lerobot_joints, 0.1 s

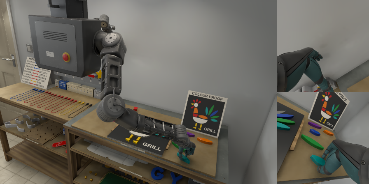R joints -49 17 51 88 74 -39 -43, 99 -667 35, 0 0 -100, 90 -44 0, 17, tips 15 24 124, 15 69 125, 6 43 74, -10 40 66. L joints 82 31 -67 110 53 -98 68, 540 61 481, 0 0 -100, -100 0 0, 96, tips 15 12 123, 21 -106 124, 4 -106 125, -13 -107 122. Torso joints 596. Base. Camera -760 -721 737, 85 35 -38, 41 -91 7
{"right_j1.pos": -48.6, "right_j2.pos": 16.6, "right_j3.pos": 50.6, "right_j4.pos": 88.1, "right_j5.pos": 74.2, "right_j6.pos": -38.7, "right_j7.pos": -43.1, "right_grip.pos": 18, "right_thumb_x.pos": 15.1, "right_thumb_y.pos": 24.2, "right_thumb_z.pos": 124.2, "right_index_x.pos": 14.8, "right_index_y.pos": 69.5, "right_index_z.pos": 125.4, "right_middle_x.pos": 6.4, "right_middle_y.pos": 43.4, "right_middle_z.pos": 73.8, "right_ring_x.pos": -9.8, "right_ring_y.pos": 40.3, "right_ring_z.pos": 65.9, "left_j1.pos": 81.7, "left_j2.pos": 31.1, "left_j3.pos": -67.3, "left_j4.pos": 109.6, "left_j5.pos": 53.0, "left_j6.pos": -98.0, "left_j7.pos": 67.9, "left_grip.pos": 100, "left_thumb_x.pos": 15.1, "left_thumb_y.pos": 12.0, "left_thumb_z.pos": 123.1, "left_index_x.pos": 21.1, "left_index_y.pos": -105.7, "left_index_z.pos": 124.2, "left_middle_x.pos": 4.0, "left_middle_y.pos": -106.2, "left_middle_z.pos": 125.3, "left_ring_x.pos": -12.5, "left_ring_y.pos": -106.9, "left_ring_z.pos": 121.6, "t1.pos": 595.6, "forward.pos": 0.0, "left.pos": 0.0, "turn_left.pos": 0.0}

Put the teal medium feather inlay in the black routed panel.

{"right_j1.pos": -48.4, "right_j2.pos": 16.6, "right_j3.pos": 50.5, "right_j4.pos": 87.7, "right_j5.pos": 74.2, "right_j6.pos": -38.6, "right_j7.pos": -43.4, "right_grip.pos": 18, "right_thumb_x.pos": 15.3, "right_thumb_y.pos": 24.9, "right_thumb_z.pos": 124.3, "right_index_x.pos": 14.6, "right_index_y.pos": 69.3, "right_index_z.pos": 125.4, "right_middle_x.pos": 6.4, "right_middle_y.pos": 43.6, "right_middle_z.pos": 74.1, "right_ring_x.pos": -9.8, "right_ring_y.pos": 40.2, "right_ring_z.pos": 65.2, "left_j1.pos": 81.7, "left_j2.pos": 31.2, "left_j3.pos": -67.3, "left_j4.pos": 109.6, "left_j5.pos": 53.0, "left_j6.pos": -98.1, "left_j7.pos": 67.9, "left_grip.pos": 100, "left_thumb_x.pos": 15.1, "left_thumb_y.pos": 12.0, "left_thumb_z.pos": 123.1, "left_index_x.pos": 21.1, "left_index_y.pos": -105.7, "left_index_z.pos": 124.2, "left_middle_x.pos": 4.0, "left_middle_y.pos": -106.2, "left_middle_z.pos": 125.3, "left_ring_x.pos": -12.5, "left_ring_y.pos": -106.9, "left_ring_z.pos": 121.6, "t1.pos": 595.6, "forward.pos": 0.0, "left.pos": 0.2, "turn_left.pos": 0.0}
